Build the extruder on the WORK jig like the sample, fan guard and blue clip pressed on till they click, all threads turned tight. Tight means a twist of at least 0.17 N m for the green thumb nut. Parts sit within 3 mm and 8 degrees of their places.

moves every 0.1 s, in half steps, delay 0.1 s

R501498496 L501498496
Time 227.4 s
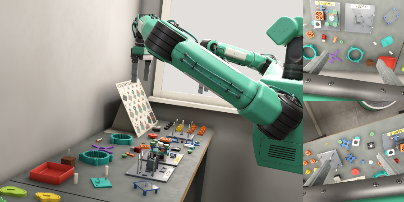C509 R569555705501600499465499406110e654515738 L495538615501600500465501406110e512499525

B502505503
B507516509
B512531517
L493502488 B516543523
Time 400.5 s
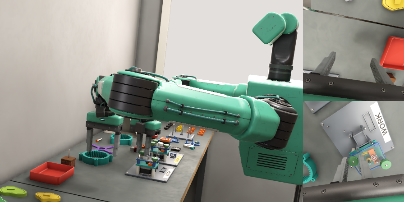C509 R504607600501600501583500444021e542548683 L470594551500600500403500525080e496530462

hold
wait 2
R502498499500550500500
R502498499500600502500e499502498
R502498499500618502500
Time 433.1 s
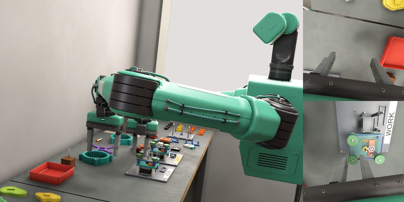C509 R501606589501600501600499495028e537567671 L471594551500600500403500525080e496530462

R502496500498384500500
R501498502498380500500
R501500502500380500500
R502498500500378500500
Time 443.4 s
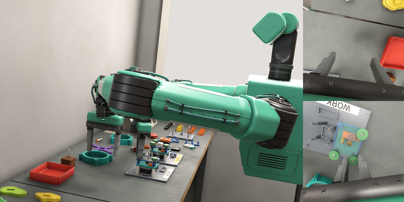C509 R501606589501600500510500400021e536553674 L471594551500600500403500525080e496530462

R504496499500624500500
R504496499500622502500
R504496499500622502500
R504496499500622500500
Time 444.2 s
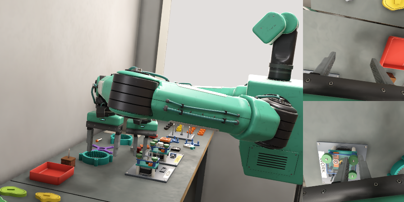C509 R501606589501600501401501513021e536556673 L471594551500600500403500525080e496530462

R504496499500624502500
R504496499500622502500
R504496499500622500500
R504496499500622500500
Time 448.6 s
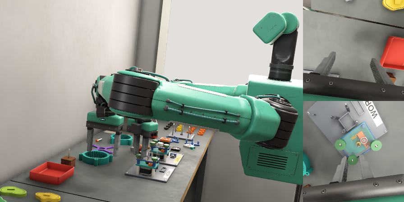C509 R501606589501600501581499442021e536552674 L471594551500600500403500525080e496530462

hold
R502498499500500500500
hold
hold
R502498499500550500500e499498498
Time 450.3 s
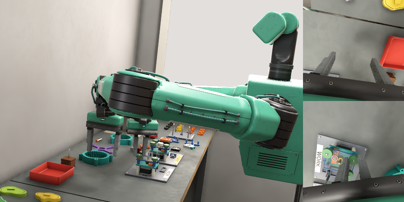C509 R501606589501600501400501490021e536556673 L471594551500600500403500525080e496530462

R504498501500622500500
R504498499500620500500
R504498499500622500500
R504498499500622500500
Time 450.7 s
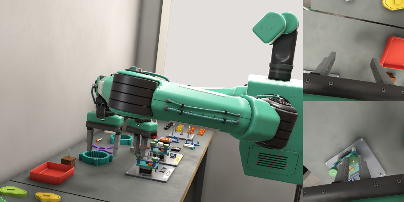C509 R501606589501600500431500572021e536558673 L471594551500600500403500525080e496530462

R504498499500620500500
R504498499500620500500e499508496
R504498499500622500500
R504498499500622500500
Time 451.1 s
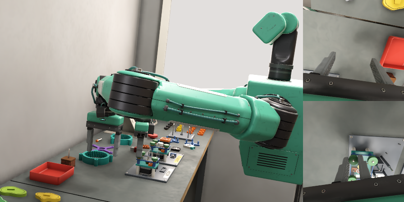C509 R501606589501600500513500599021e536561673 L471594551500600500403500525080e496530462

R504498499500620500500
R504498499500620500500
R505498497500620500500
R505498497500622500500
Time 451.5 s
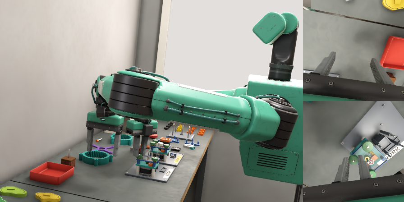C509 R501606589500600501585499552021e536563672 L471594551500600500403500525080e496530462

R505498497498614500510
R505498497498572500507
hold
R502498500500504500500
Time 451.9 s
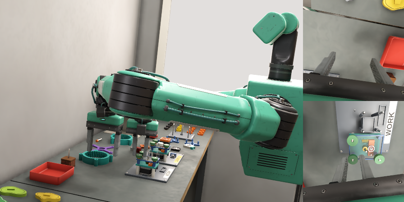C509 R501606589501600501599499490028e537566672 L471594551500600500403500525080e496530462

R500500502500492500500
R501500502500452500500
R502498500500406500500
R502498500500384500500
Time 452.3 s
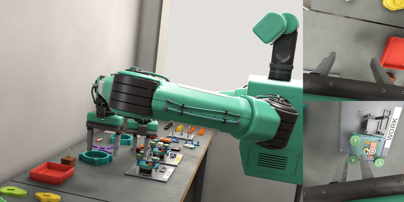C509 R501606589501600501599499513028e537566672 L471594551500600500403500525080e496530462

R502498500500382500500
R502498500500380500500
R502498500498380500500
R502498500498380500500
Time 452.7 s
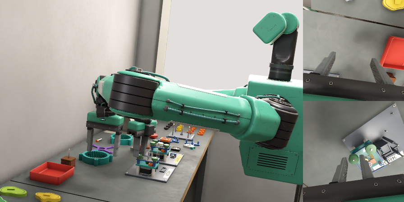C509 R501606589501600501553499585028e536563672 L471594551500600500403500525080e496530462

R503498503500380500500
R504498501500380500500
R502498500500380500500
R502498500500382500500
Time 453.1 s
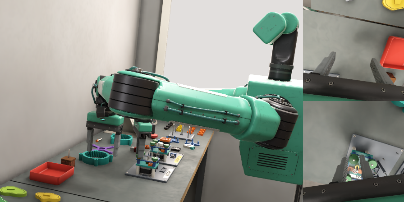C509 R501606589501600501468500595028e536560673 L471594551500600500403500525080e496530462

R502498500500380500500
R502500500498380500500
R502498500498382500500
R502498500500380500500
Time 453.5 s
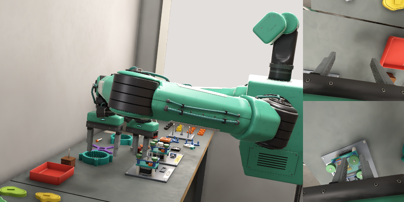C509 R501606589501600500407501536028e536558673 L471594551500600500403500525080e496530462

R502498500500380500500
R502498500500380500500
R502498500500388500485
R502498500500430500500
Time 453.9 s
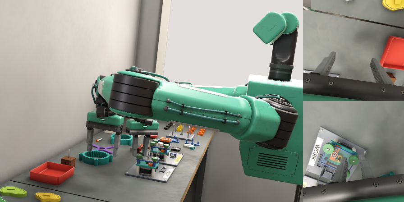C509 R501606589501600501413501450026e536556673 L471594551500600500403500525080e496530462

R504498501500474498500
hold
R502498500500508500492
R502498500500548500500
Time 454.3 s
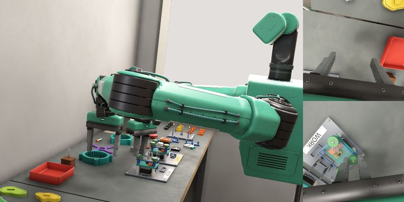C509 R501606589501600501425501434020e536555673 L471594551500600500403500525080e496530462

R502498500500590500500
R502498500500612500500
R504498501500614500500
R504498501500616500500
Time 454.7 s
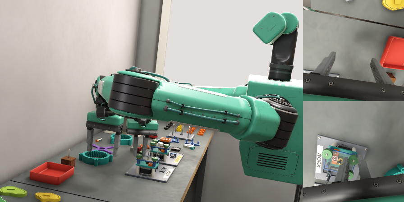C509 R501606589501600501400501493020e536556673 L471594551500600500403500525080e496530462

R504498501502616500500
R504498501502616500500e500504500
R504498501502614500500
R504498501502614500500
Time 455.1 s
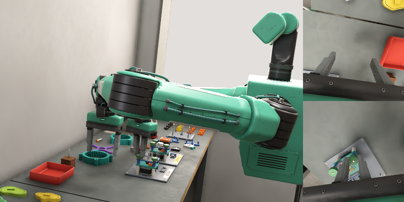C509 R501606589501600500429501570020e536558673 L471594551500600500403500525080e496530462

R506498499501616502500
R506498499501614502500
R506498499500614500500
R506498499500614498500
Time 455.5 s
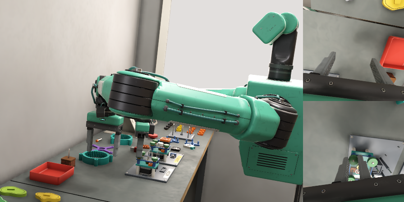C509 R501606589500600501506499600020e536560673 L471594551500600500403500525080e496530462

R506498499500614498500
R505498497500600500500
R505498497500582500500
R505498497500562500500
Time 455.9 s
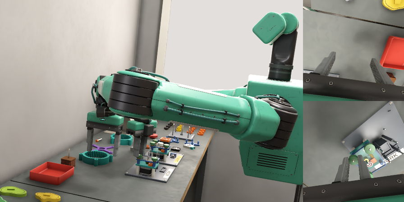C509 R501606589500600501573499568020e536563673 L471594551500600500403500525080e496530462

R505498497498548500500
R505498497498534500500
R505498497500524500500
R504498499500514498500
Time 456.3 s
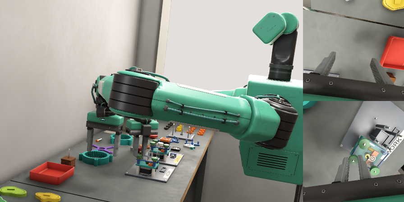C509 R501606589500600501591499542020e537564672 L471594551500600500403500525080e496530462

hold
hold
R504498499498500500510
R504498499498500500506
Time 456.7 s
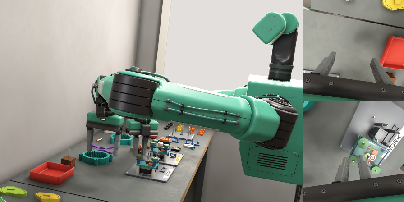C509 R501606589501600501592499538024e536564672 L471594551500600500403500525080e496530462

R502494500
R503474505e497476503
R505454515500498500512e500444516
R509450551502494500500e519444541
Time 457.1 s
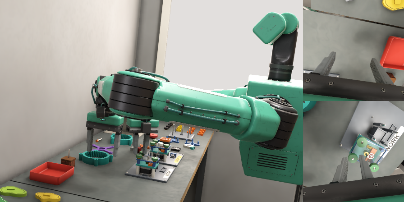C509 R501603590501600500592499538030e536562673 L471594551500600500403500525080e496530462

R515458588500490500500e545464570
R519476613500488500500e566488585
R519490623500486500500e578496588
R520496626500484500500
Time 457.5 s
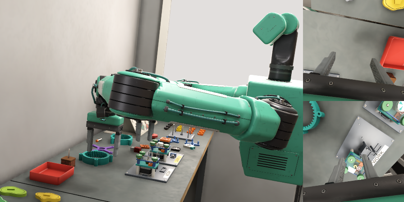C509 R504596609501600501589499545038e545554686 L471594551500600500403500525080e496530462

R520498624500484500500
R519496623500484500500
R519500623500486500500
R519500623500486500500
